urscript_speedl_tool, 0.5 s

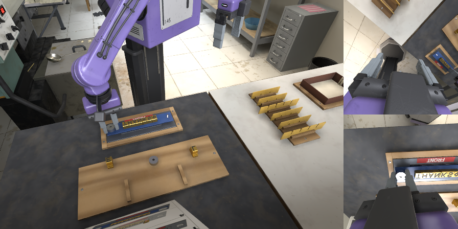R -202 489 430, 0 100 0, 91 0 42, 25. L 174 296 635, 0 100 0, -68 0 -73, 94. Base. Camera 526, -1 71 70, 100 1 0

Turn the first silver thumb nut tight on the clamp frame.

speedl(in_tool([-0.001, -0.001, -0.001, 0.01, 0.01, -1.99]), a=5) # right
rq_move(156) # right
speedl(in_tool([0.000, 0.000, 0.000, 0.00, 0.00, 0.00]), a=5) # left
rq_move(0) # left
set_base([0.000, 0.000, 0.000])
